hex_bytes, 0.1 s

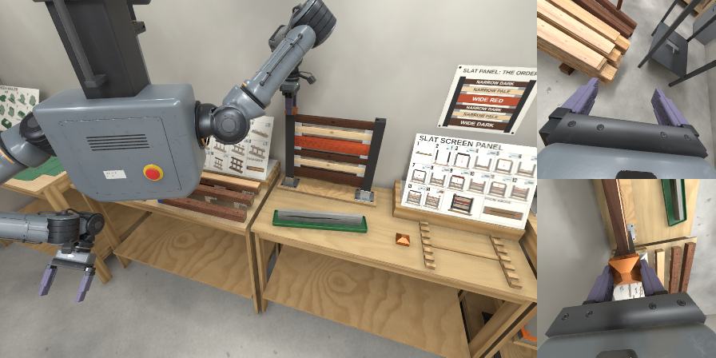R 80 439 1113, 0 100 0, -34 0 -94, 46. L -625 709 446, -20 59 -79, -97 -22 8, 94. Base. Camera 840, -2 58 81, 100 4 0

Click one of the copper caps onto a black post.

7FA801828800800800988800800800800800800000800800800
